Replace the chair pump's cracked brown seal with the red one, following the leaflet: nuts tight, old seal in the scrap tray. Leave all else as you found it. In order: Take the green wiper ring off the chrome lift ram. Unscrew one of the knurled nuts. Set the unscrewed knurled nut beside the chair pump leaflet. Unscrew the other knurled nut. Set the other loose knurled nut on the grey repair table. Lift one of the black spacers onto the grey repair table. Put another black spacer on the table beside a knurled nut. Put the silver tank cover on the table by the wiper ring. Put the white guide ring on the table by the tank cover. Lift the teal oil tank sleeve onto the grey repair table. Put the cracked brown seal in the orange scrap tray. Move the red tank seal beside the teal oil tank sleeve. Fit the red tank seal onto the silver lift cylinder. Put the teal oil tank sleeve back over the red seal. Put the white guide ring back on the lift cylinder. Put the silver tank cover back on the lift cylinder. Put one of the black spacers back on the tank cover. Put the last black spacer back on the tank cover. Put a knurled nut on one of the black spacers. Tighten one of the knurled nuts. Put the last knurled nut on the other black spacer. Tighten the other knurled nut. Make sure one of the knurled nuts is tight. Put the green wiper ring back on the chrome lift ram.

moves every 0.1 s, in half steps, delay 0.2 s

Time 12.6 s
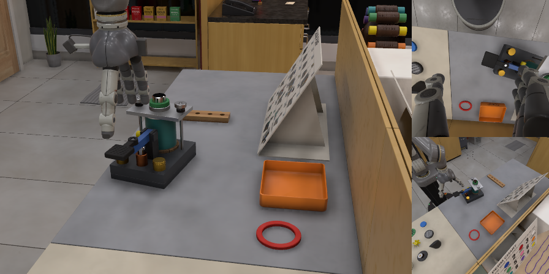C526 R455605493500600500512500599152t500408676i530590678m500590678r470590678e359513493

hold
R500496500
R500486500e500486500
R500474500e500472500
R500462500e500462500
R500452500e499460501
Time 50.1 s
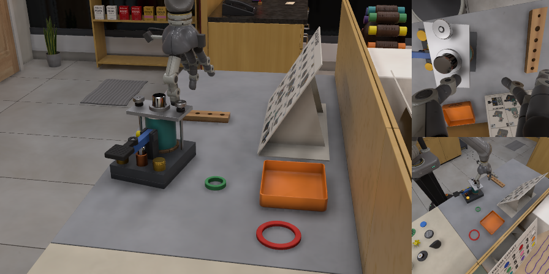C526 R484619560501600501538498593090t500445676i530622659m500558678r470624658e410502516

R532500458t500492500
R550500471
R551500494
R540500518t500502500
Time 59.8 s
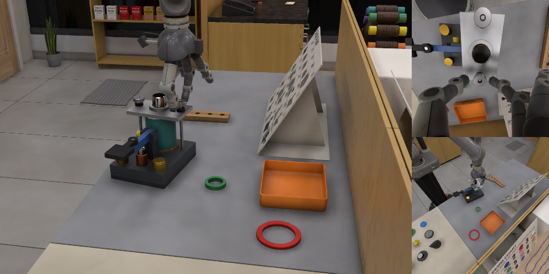C526 R483618543501600502538498592041t500464676i530622660m500528678r470624658e406496507

Rt500505500m500495500
Rt500505500m500495500
Rt500504500m500495500
Rt500504500m500501500
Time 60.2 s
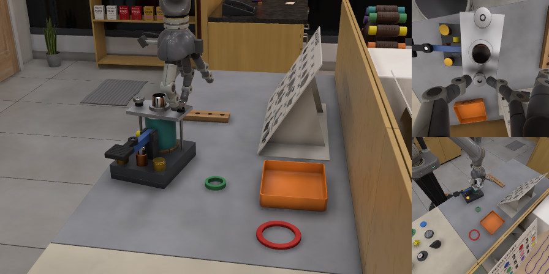C526 R483618543501600502538498592030t500469676i530622660m500523678r470624658e406496507

Rt500501500m500498499
Rt500504499i500501499m500491497r500499500
Rt500508497i500497502m500483494r500495504
Rt500511496i500493505m500481493r500492506
R501498499i500493506r500493505
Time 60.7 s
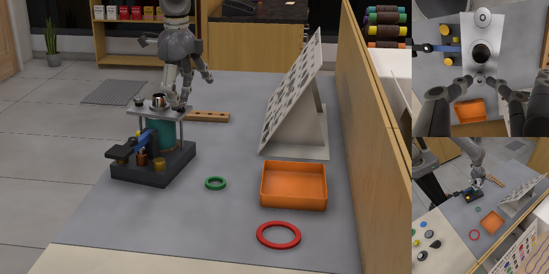C526 R483618543501600502538498592026t500472676i530621660m500521678r470621660e406496507

R501496499i500495503r500496503
R501494499i500498502r500499501
R501494499i500496502r500501500
Ri500493504
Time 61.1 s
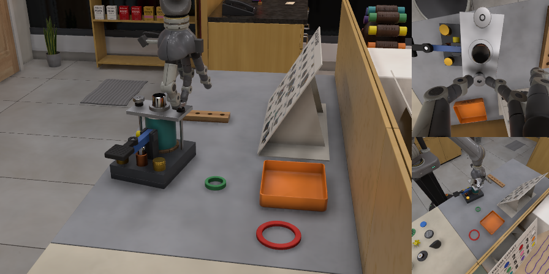C526 R483617543501600502538498592024t500473675i530610669m500520678r470608670e406496507

hold
Ri500493504r500497502
hold
R499496499i500495502r500496502
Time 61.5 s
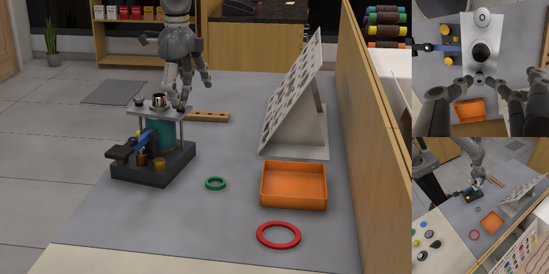C526 R483617543501600502538498592024t500473675i530604672m500520678r470608670e406496507

R499484499r500499501
R507472502500498500500i500497501r500499500
R529468506500490500500i500497501
R552482510500484500500r500502499
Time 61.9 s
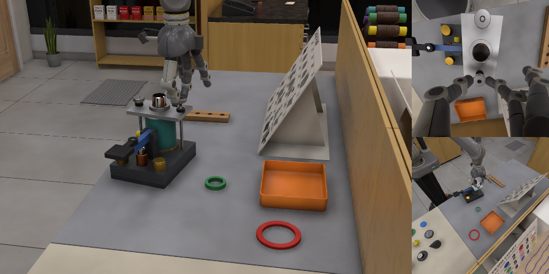C526 R484614543501600502538498592024t500473675i530598675m500520678r470606672e405495507

R570514512500480500500
R576544512500478500500
R570564512500476500500
R563572513501476499500
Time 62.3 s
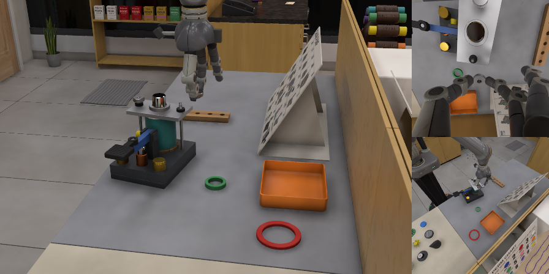C526 R496614545501600502526498597024t500473675i530595676m500520678r470605673e411501508

R559576512501476499500
R556576511500476497500
R555576510500478497500
R552572510500480497500
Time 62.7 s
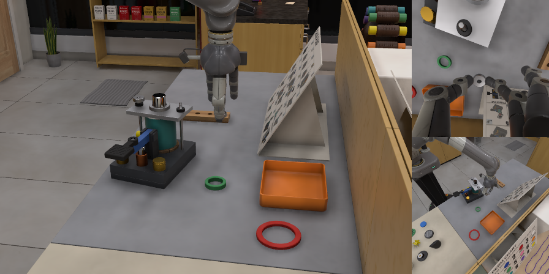C526 R510630548499600502507498600024t500473675i530595676m500520678r470606672e425520510

R543566509500480497500
R534554507501484499500
R521542505501488499500
R513530502500492497500
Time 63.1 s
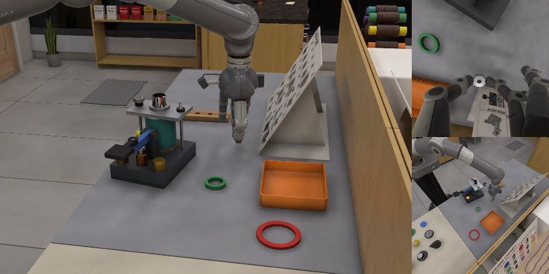C526 R520645550499600501492498600024t500473675i530595676m500520678r470606672e434540514

hold
hold
R500498500
R500500500
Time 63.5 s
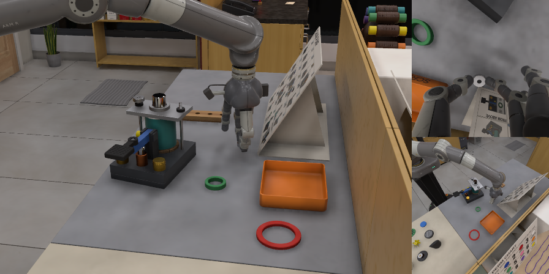C526 R523650550500600502487498599024t500473675i530595676m500520678r470606672e436549515

hold
hold
R499512501
R497524503
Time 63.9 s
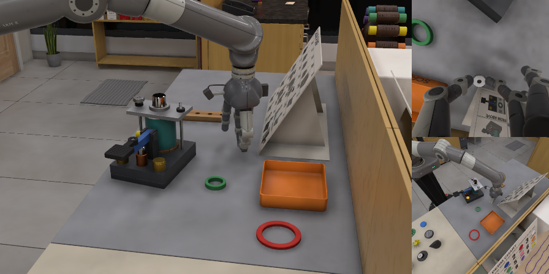C526 R523651550500600502487498599024t500473675i530595676m500520678r470606672e436549515

R499528501
R499526499
R499520499
R500512500
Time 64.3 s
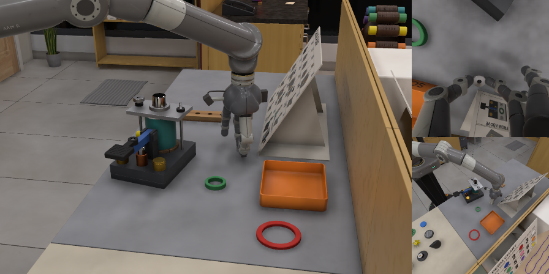C526 R523656550500600502487498599024t500473675i530595676m500520678r470606672e436551516

R500506500
hold
hold
hold
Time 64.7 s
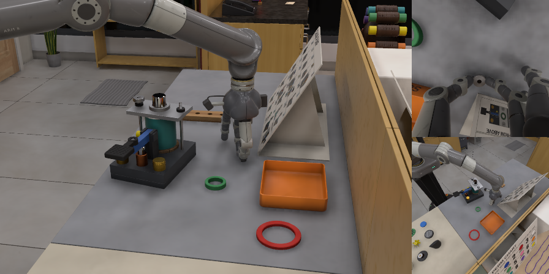C526 R523658550500600502487498599024t500473675i530595676m500520678r470606672e437553516

Rt500505498m500491497r500501499
Rt500501500m500499500r500501500
Rt500499500m500501500r500501500
Rt500497500m500503500
Rt500496500m500503500
Rt500492500i500508496m500511500r500505497
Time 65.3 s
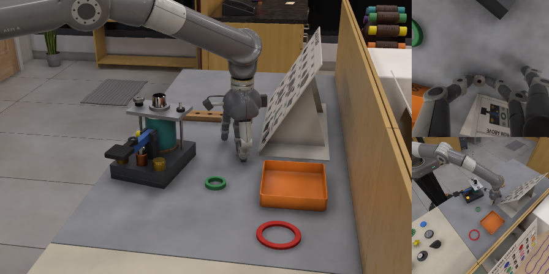C526 R523658550500600502487498599027t500472675i530595676m500522678r470606672e437553516

Ri500519490r500512491
Rt500497500i500520488r500509493
Ri500517488r500509493
Ri500512491r500510492
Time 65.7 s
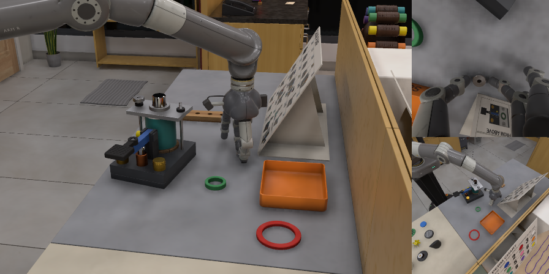C526 R523658550500600502487498599042t500465676i530604672m500531678r470610669e437553516

R500492500i500508493
R500476500i500504496
R494456500500504500500i500501499r500502498
R483436499500512500500i500503497
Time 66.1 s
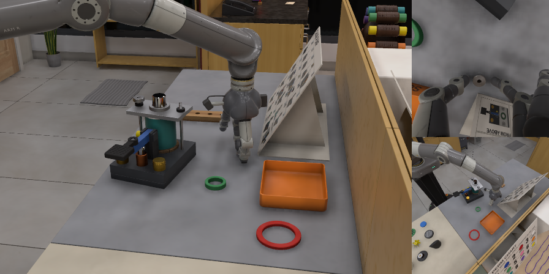C526 R523657550500600502487498599046t500464676i530623658m500533678r470623659e437553516

R470424500500520500500i500503497
R459418502500526500500i500505496r500503497
R452418503501528501500i500503497
R449420503500530503500
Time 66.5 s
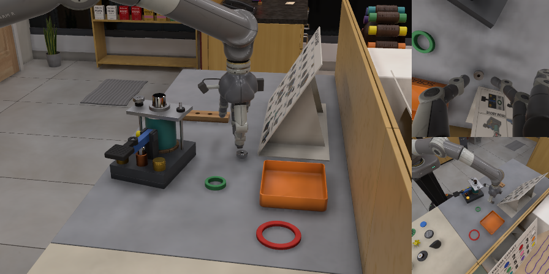C526 R519645551501600502496498600046t500464676i530620661m500533678r470622659e433539514

R448420502500530503500i500505496
R447420504500528503500i500505496
R442424504500530503500
R436430504499530501500i500503497
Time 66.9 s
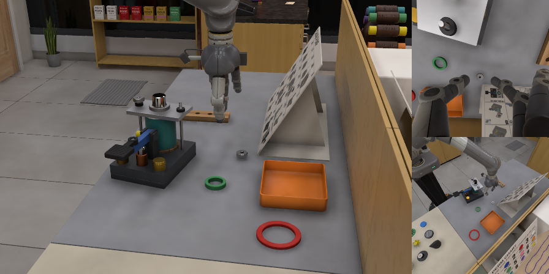C526 R508627551501600502518498598046t500464676i530620661m500533678r470622659e424518513

R429442505499528501500
R418456507500528503500
R411474505500530503500
R406488504500530503500
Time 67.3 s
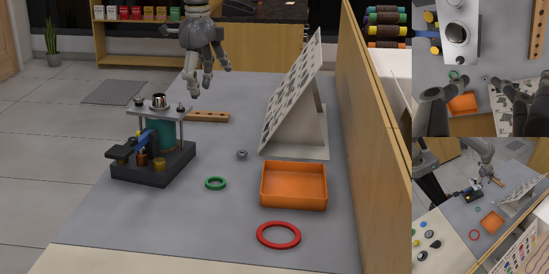C526 R494611552502600502540498592046t500464676i530624657m500533678r470622659e411502512

R406496506500528503500
R409500507500528503500
R416506506500526503500
R430512503499522501500
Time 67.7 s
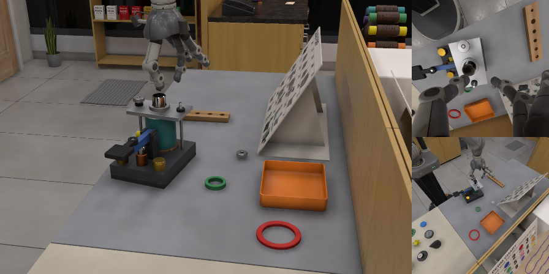C526 R473608553502600502560497580046t500464676i530625657m500533678r470622659e396490511

R449518503499516501500
R467522503501512501500
R486518502501508501500
R496508498
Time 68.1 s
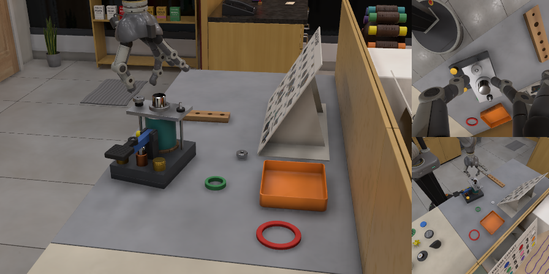C526 R458610554502600501573498568046t500464676i530625657m500533678r470622659e387484511

hold
hold
R500500500
hold
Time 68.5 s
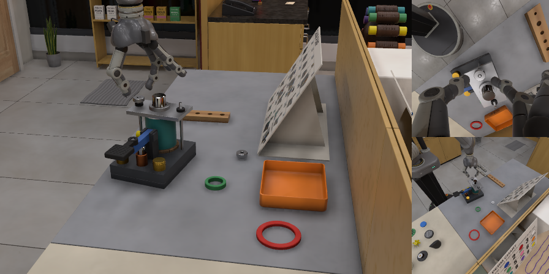C526 R456613554501600502576498565046t500464676i530625657m500533678r470622659e387484512

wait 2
R500512500
R500524500
R500528500
R500526500
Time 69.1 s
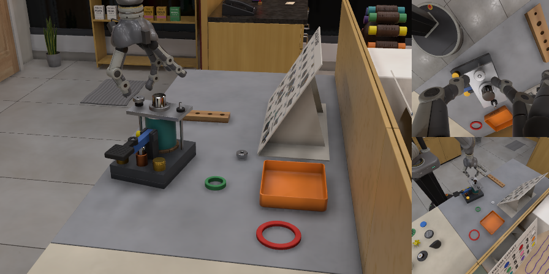C526 R456614554501600502576498565046t500464676i530625657m500533678r470622659e388485512

R499520499
R500512500
R500506500
hold
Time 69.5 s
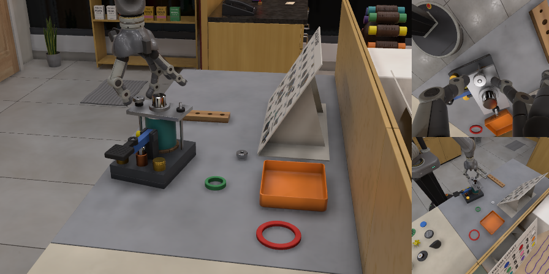C526 R456619554501600502575498566046t500464676i530625657m500533678r470622659e390486513

hold
hold
Rt500504500m500495500r500502498
hold
Rt500504500m500495500
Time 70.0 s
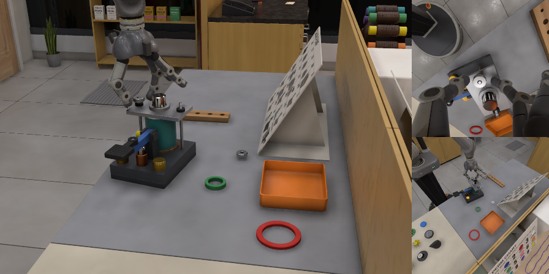C526 R456620554501600502576498565046t500464676i530625657m500533678r470622659e391487513

Rt500504500m500495500r500503497
Rt500504500m500495500
Rt500504500m500495500
Rt500504501m500495500
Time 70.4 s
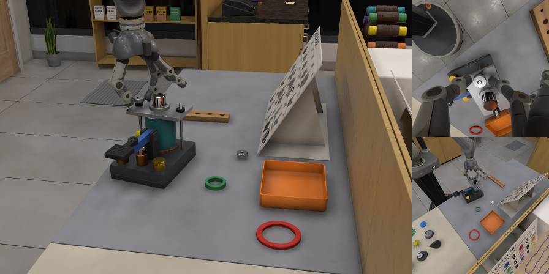C526 R456620554501600502576498565034t500469675i530625657m500527678r470621660e391487513

Rt500504500m500495500
Rt500499500m500499500
Rt500506498i500497503m500489496r500502498
Rt500514495i500493506m500479491r500499501
Rt500520493i500493506m500471487r500495504
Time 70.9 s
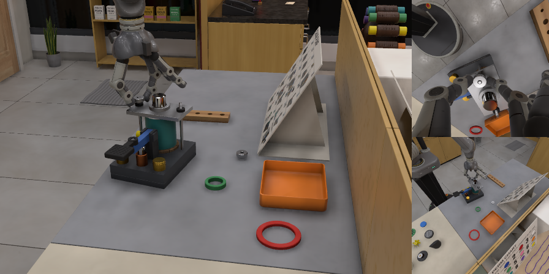C526 R456620554501600502576498565028t500472676i530625657m500523679r470621661e391487513

R500500500499492499500i500492506m500473488r500493505
R500498500499478499500i500492506m500472488r500492506
R500498500500470500500i500492506r500492505
R500498500500466500500i500492505r500492505
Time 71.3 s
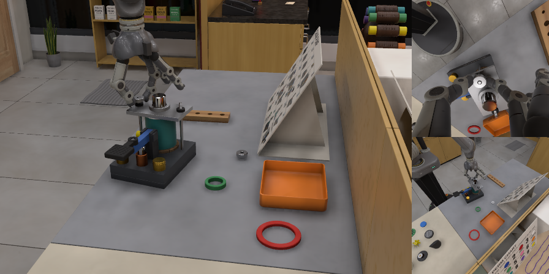C526 R456620554502600501572498569023t500474675i530616664m500520677r470614666e391487513

R500498500500464500500i500492505m500473488r500494504
R500500500500466500500i500492505r500493504
R500498500500466500500i500492505
R500498500500466500500
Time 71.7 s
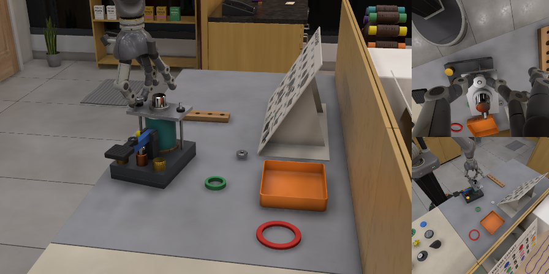C526 R456620554501600502551498586023t500474675i530606671m500520677r470606671e392487512

R500500500500466500500r500497501
R500498500500466500500
R500498500500466500500r500497501
R500500500500466500500r500496502
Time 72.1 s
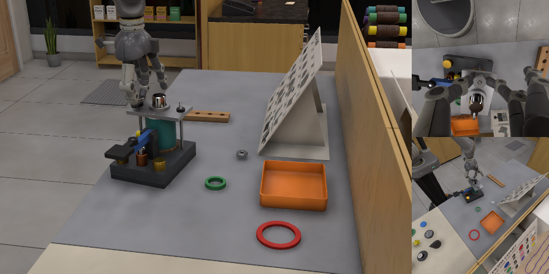C526 R455620554501600502527498596023t500474675i530600675m500520677r470599674e393487510

R500498500500466500500
R500498500500466500500
R500500500500474500500
R500500500500488500500
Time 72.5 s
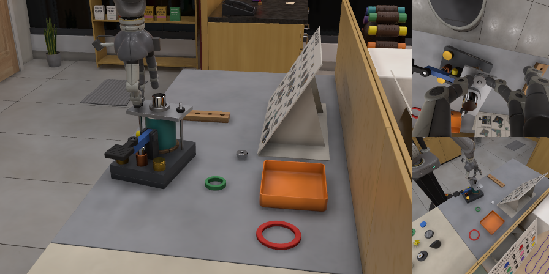C526 R455620554500600502500498600023t500474675i530599675m500520677r470596676e394488508

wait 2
Rt500510497m500486495
Rt500499500m500499500
Rt500498500m500501500
Rt500497500m500502500
Rt500497500m500503500
Rt500492500i500507496m500510500r500508496
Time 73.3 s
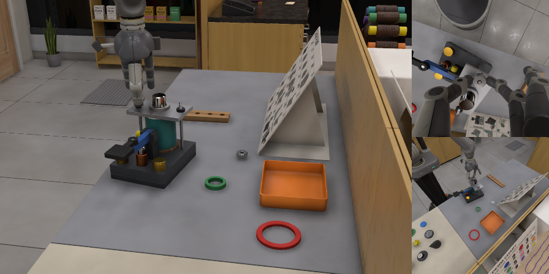C526 R455620554500600502492498600027t500472676i530599675m500522678r470595676e395488507

Rt500485500i500514491m500518500r500517491
Rt500478500i500519487m500524500r500517490
Rt500474500i500516488m500526500r500515490
Rt500481500i500511491m500519500r500511491
